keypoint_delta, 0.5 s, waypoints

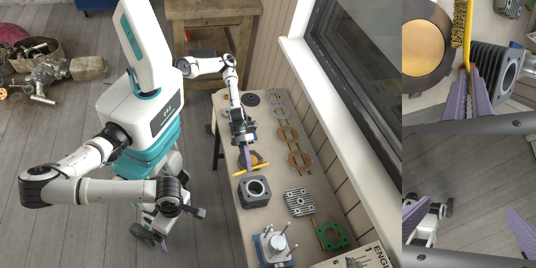R -73 883 311, 0 100 0, -48 0 -88, 128. L 234 1126 679, 22 64 -74, 43 -74 -51, 7. Base. Camera 1188, 1 79 62, 100 -1 0

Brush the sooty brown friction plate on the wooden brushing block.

R501500500 L483501492494508503500496496 B500500500
